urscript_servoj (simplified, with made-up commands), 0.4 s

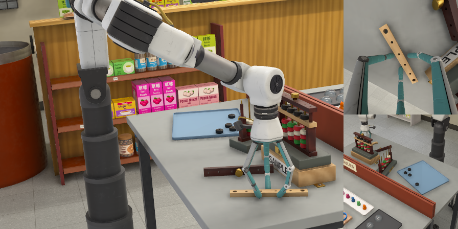R joints 52 85 -84 110 74 -62 18, 395 -523 864, 0 0 -100, 98 20 0, 45, tips 0 -28 200, 25 15 200, -25 15 200. Torso joints 485. Base. Camera -76 -1769 1468, 18 95 -28, 98 -20 -8
servoj([0.9140, 1.4757, -1.4737, 1.9198, 1.2892, -1.0752, 0.3104])
rq_move(190)
set_thumb([0.000, -0.028, 0.200])
set_index([0.025, 0.015, 0.200])
set_middle([-0.025, 0.015, 0.200])
set_torso([0.485])
set_base([0.000, 0.000, 0.0000])

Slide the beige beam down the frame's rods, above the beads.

rq_move(202)
set_index([0.013, 0.007, 0.198])
set_middle([-0.025, 0.014, 0.200])
set_base([0.000, 0.000, 0.0001])
